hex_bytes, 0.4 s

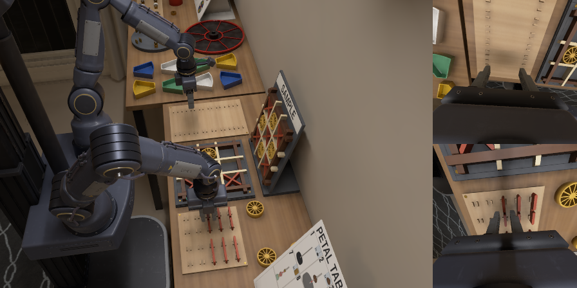R -56 1034 705, 0 100 0, 99 0 13, 22. L -127 961 1171, 0 100 0, 18 0 -98, 64. Base. Camera 1073, -2 72 70, 100 3 0

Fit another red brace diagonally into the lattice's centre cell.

8047FE8A3800800800CCE8008008008008008006B7800800800
